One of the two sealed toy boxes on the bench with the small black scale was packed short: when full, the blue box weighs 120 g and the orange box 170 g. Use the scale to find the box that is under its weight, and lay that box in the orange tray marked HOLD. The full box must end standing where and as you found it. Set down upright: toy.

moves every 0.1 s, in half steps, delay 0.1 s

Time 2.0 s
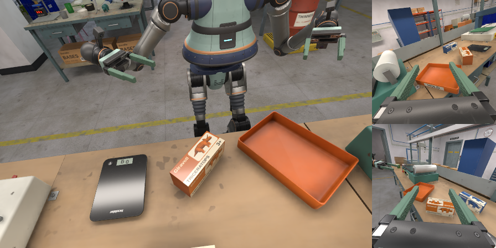C548 R463566366585508448448500415080e425603454 L601578383455515412413513547080e620619486

hold
R503506494504504501500
R508518487510512502500
R516530478516520503500
R521538473520526503500
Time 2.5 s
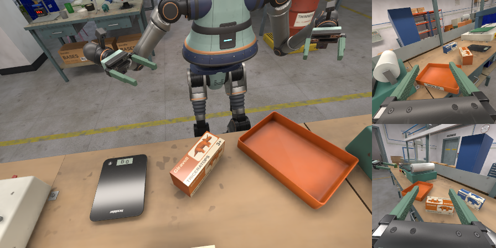C548 R464568364582511443443504418080e425603455 L601578383455515412413513547080e620619486

R521542469524530504500
R522542467523530506500
R524542467523530506500
R524542467523532506500
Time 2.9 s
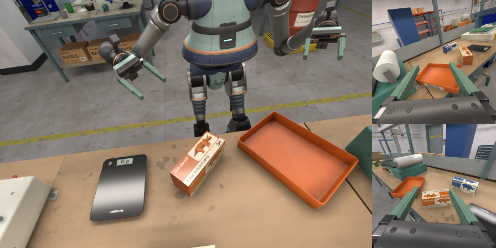C548 R469578357565526429425515436080e423601459 L601578383455515412413513547080e620619486

R523540469521532506500e488486484
R524538467521532506500e497492469
R524538467521532507500e503496456
R523538469521534507500e513502447
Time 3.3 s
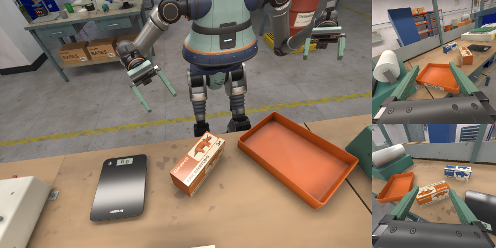C548 R475587350547540421412520458080e422599453 L601578383455515412413513547080e620619486

R523536471521534507500e526510437
R523534471519534505500
R523534471519534505500
R523534471519534507500
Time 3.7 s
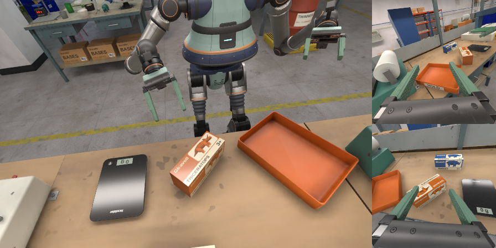C548 R480594343525554419403521484080e429602439 L601578383455515412413513547080e620619486

R525532472519534507500
R527532474517534507500
R528530478517534507500e554492432
R530528479517534507500e528462426
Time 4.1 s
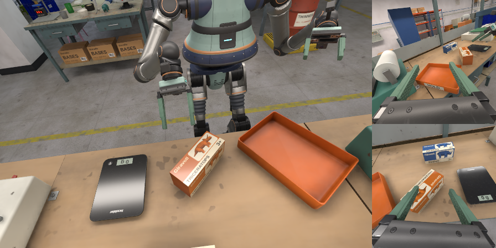C548 R486601338501565424402516512080e443603424 L601579383455515412413513547080e620619486

R528526478515534507500e518444424
R526528480515534507500e530446430
R528528480515534505500e547456437
R531528483515534505500e562464445
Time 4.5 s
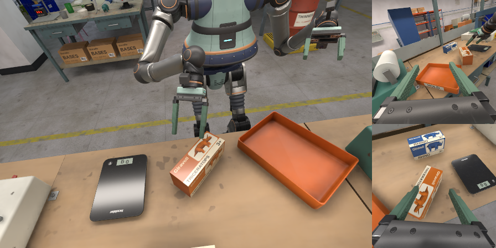C548 R492607333480573435408509539080e449592408 L601578383455515412413513547080e620619486

R533526485515534505500e569470452
R532524489513532504500e572472459
R532522493512528504500e562472468
R527518494508520501500e544474477
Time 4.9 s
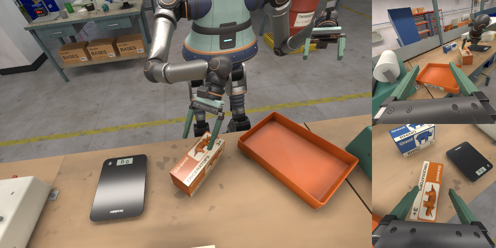C548 R498613330463578449420501560080e464586399 L601579383455515412413513547080e620619486

R519510497504510501500e527482486
R508504499
hold
hold
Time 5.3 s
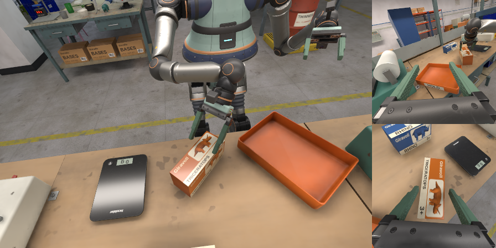C548 R501614329460579453423500564080e468583397 L601578383455515412413513547080e620619486

R498502498
R497512491e494492497
R494524487e490488496
R487542480e486488498
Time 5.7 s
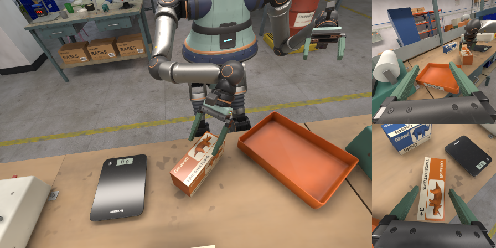C548 R500616328461579453423500564080e467583397 L601579383455515412413513547080e620619486

R482556475e486488498
R478558472e486486498
R480552474e490486496
R486538484e494488497
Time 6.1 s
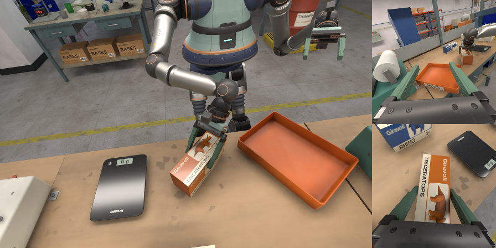C548 R496629322461579453423499564080e465579396 L601579383455515412413513547080e620619486

R491524490e496494499
R497510493
R498504498
hold
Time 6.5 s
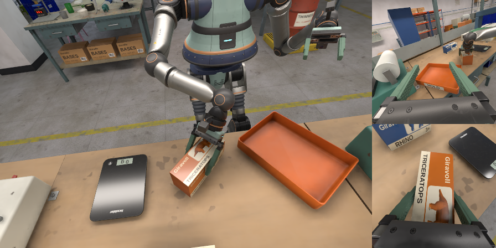C548 R495632321461579453423500563080e465578396 L601579383455515412413513547080e620620486

hold
R500500500498500500497
hold
R500502502500500500497
hold
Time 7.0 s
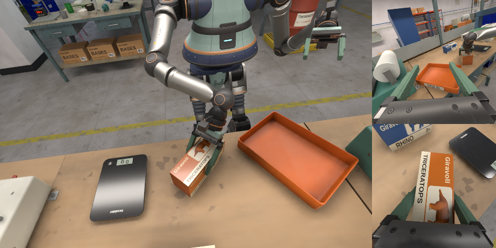C548 R495632321461579452423500563075e464579396 L601578383455515412413513547080e620619486

R500502500500500500497
hold
hold
hold
R488482496e488480496
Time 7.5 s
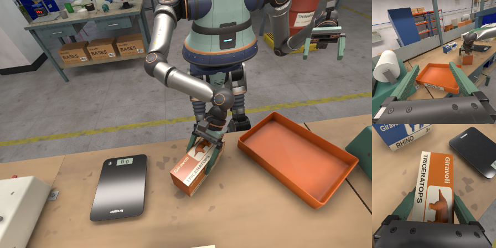C548 R495632321461579452423501563074e464579396 L601578383455515412413513547080e620619486

R471464491e473464494
R444454485500498500500
R420460481
R407468477
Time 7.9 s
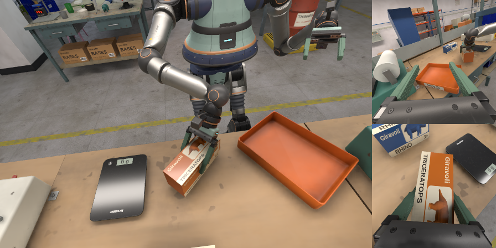C548 R488626319461579452422500563074e458573395 L601579383455515412413513547080e620619486

R403476474
R399484473500498500500
R397490475
R397494475
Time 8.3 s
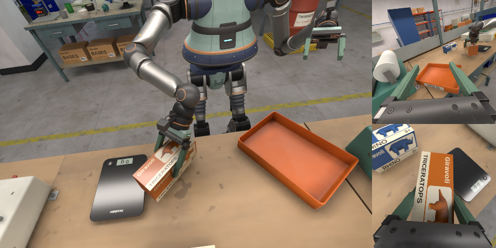C548 R468621314462579452422500562074e446570399 L601578383455515412413513547080e620619486

R397498473500498500500
R401504476
R404508478
R416512480
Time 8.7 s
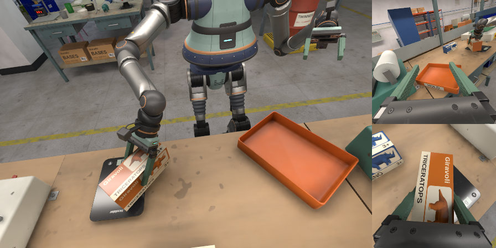C548 R443621308462579452421500561074e438568403 L601578383455515412413513547080e620619486

R430516483
R451520488500498500500
R473520494
R488512498
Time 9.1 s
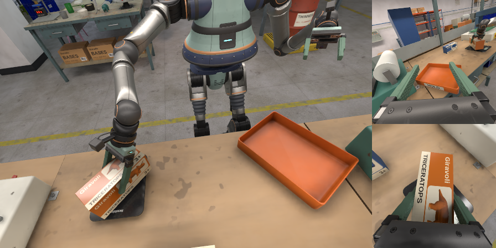C548 R430624304463579451421500561074e438569403 L601578383455515412413513547080e620619486

hold
hold
hold
R500504500
R500508500
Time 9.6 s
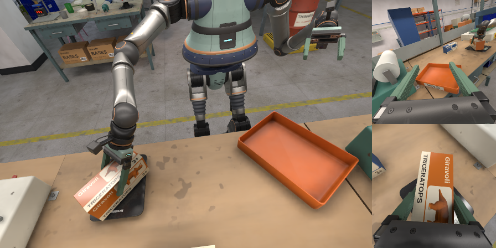C548 R428626304463579451420500560074e438569403 L601578383455515412413513547080e620619486

R500512500
R500512500
R500512502
R500500500
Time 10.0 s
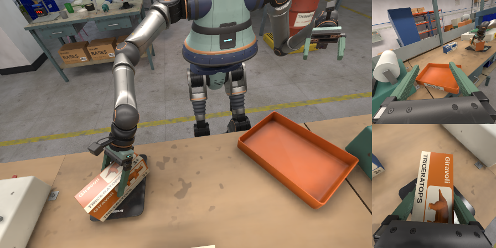C548 R428627304463579451420500561074e439570403 L601578383455515412413513547080e620619486

hold
hold
hold
hold
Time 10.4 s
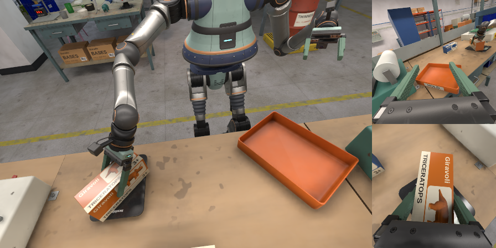C548 R428627304463579451420500560074e439570403 L601579383455515412413513547080e620619486

hold
R502500502500500500506
hold
hold
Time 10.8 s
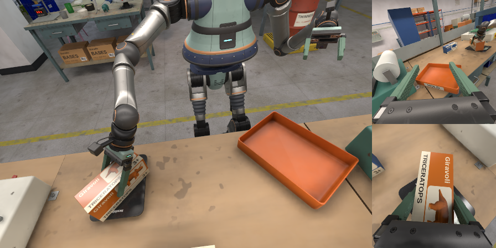C548 R428627304463579451420500560080e439570403 L601578383455515412413513547080e620619486

R498500500
hold
hold
hold
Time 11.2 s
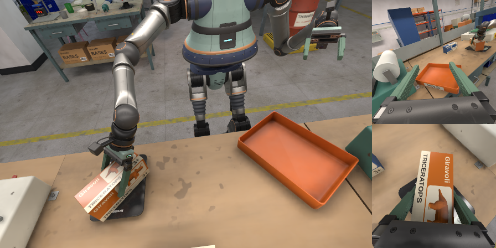C548 R428627304463579451420500561080e439570403 L601578383455515412413513547080e620619486

hold
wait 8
R500500500500500500497
hold
hold
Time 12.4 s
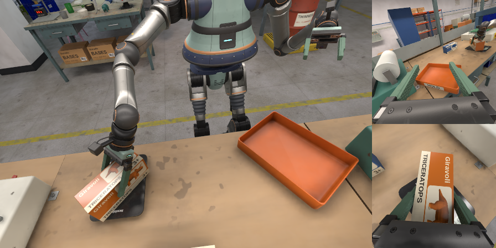C548 R428627304463579451420500560077e439570403 L601578383455515412413513547080e620619486

R500500500500500500497
hold
R500500500500500500497
hold
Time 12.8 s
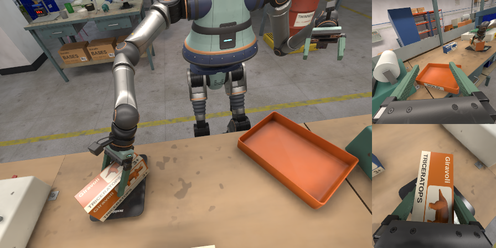C548 R428627304463579451420500560074e439570403 L601578383455515412413513547080e620619486

hold
hold
hold
R518484503500496500500
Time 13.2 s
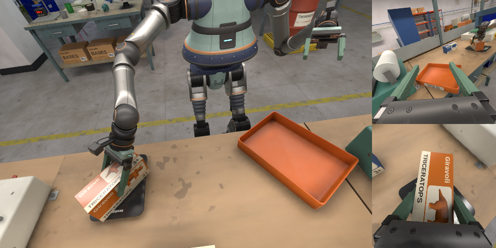C548 R428627304463579451420500560074e439570403 L601578383455515412413513547080e620619486

R542466505500492500500
R568456507500486500500
R589458511500480500500
R603460515500476500500
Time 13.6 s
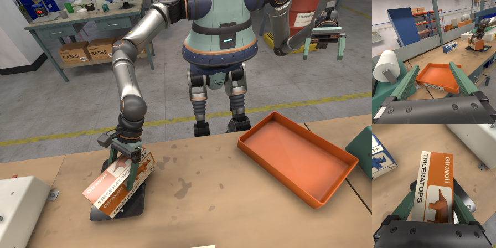C548 R439620306467579448416500554074e437568404 L601578383455515412413513547080e620619486

R609464516500476500500
R611468514500476498500
R611472514500476498500
R611474516500476500500
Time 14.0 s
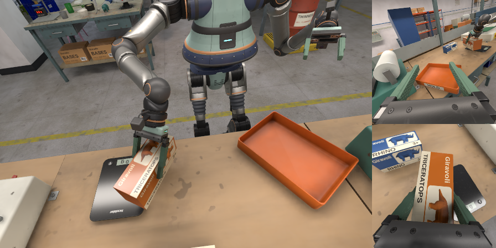C548 R465612309478579442407500536074e438567403 L601578383455515412413513547080e620619486

R611476516500476500500
R611480516500476500500
R611482516500476500500
R611482516500476500500
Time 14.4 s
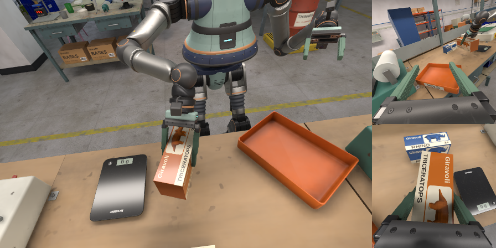C548 R486608313487579439402500521074e443566400 L601578383455515412413513547080e620619486

R614484519502476498500e546490477
R614488519502476498500
R611490516500476500500
R614492519500474500500
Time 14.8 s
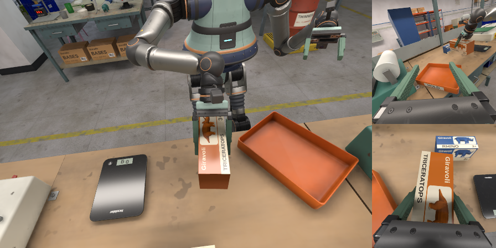C548 R511605317498579439400500503074e453565395 L601579383455515412413513547080e620619486

R614494519500474500500
R614498519498476498500
R613504518498476498500
R612508520500476500500
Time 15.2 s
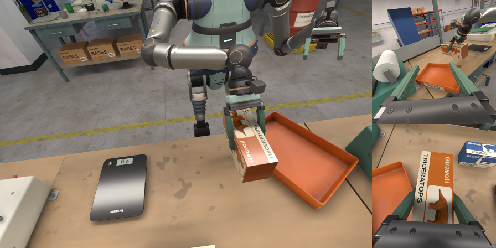C548 R536605321510579439401500484074e466565392 L601578383455515412413513547080e620619486

R610514520500476500500
R612520520500476500500
R606532519500476500500
R598546518500478498500
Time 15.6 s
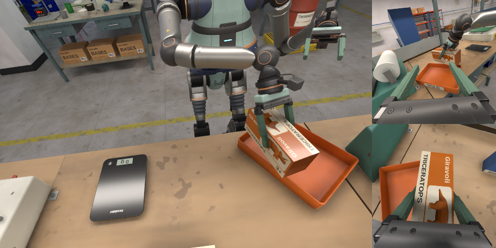C548 R560608325520579442406500467074e482566391 L601578383455515412413513547080e620619486

R587558516500480498500
R567566513500484500500
R541566509498490500500
R520558503
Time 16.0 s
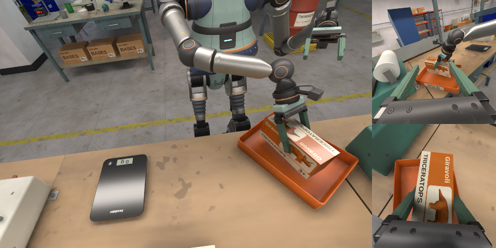C548 R577621328528579445411500455074e497570395 L601579383455515412413513547080e620619486

R508542501
R502522500
hold
hold
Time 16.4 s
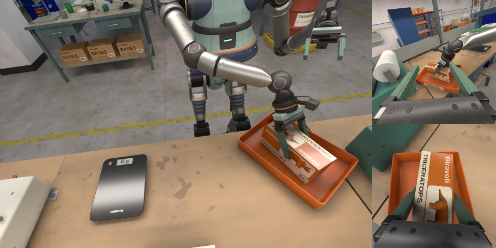C548 R579629328529578445411500454074e500574397 L601579383455515412413513547080e620619486

hold
R500500502
R500504502
R500508500
R500510500
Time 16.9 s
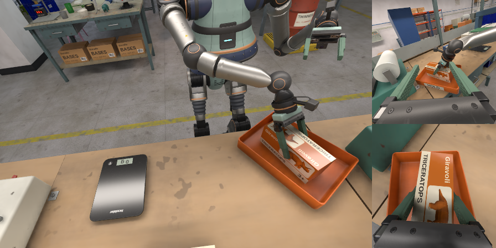C548 R579630328529578445411500454074e500575397 L601578383455515412413513547080e620619486

R500512500
R500512500
R500500500
hold
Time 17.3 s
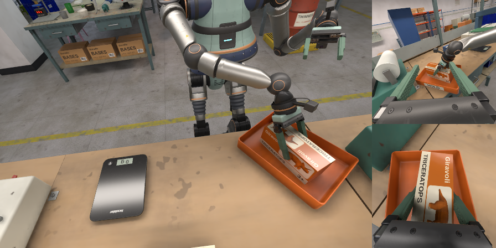C548 R579631328529578445411500454074e501575398 L601578383455515412413513547080e620619486

hold
hold
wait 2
R498500500502500500506
hold
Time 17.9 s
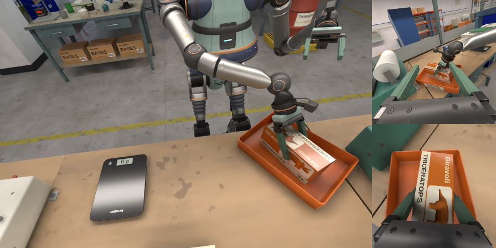C548 R579631328529578445411500454075e501575397 L601578383455515412413513547080e620619486

hold
hold
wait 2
R494474511
R488446524
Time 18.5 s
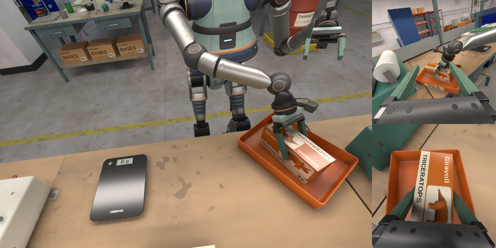C548 R579630328529579446411500454080e499575397 L601579383455515412413513547080e620619486

R480424535
R479414543
R476410549
R474416550
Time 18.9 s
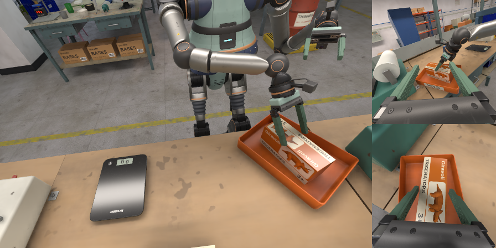C548 R575616335529579445411500454080e491570393 L601578383455515412413513547080e620619486

R476430545
R482448536
R491472519
hold
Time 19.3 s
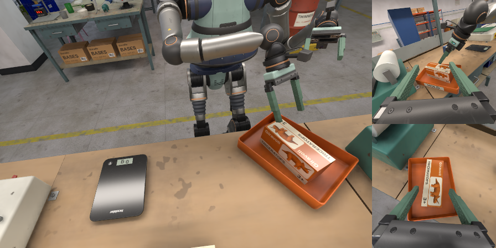C548 R570601345529579445411500454080e483565391 L601578383455515412413513547080e620619486

R500500500
hold
hold
hold
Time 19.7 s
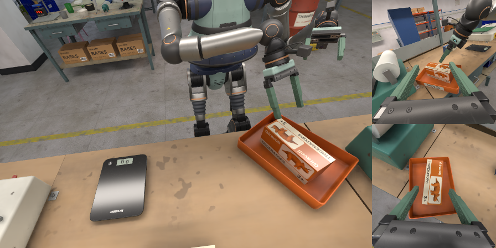C548 R570599346529579446411500454080e483564391 L601578383455515412413513547080e620619486

hold
hold
hold
hold
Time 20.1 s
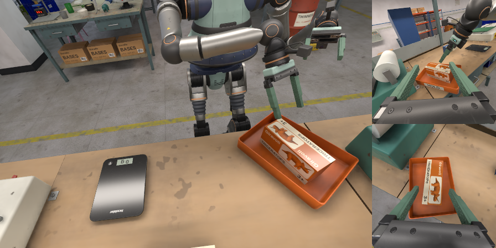C548 R570600346529579446411500454080e483564391 L601578383455515412413513547080e620619486

done
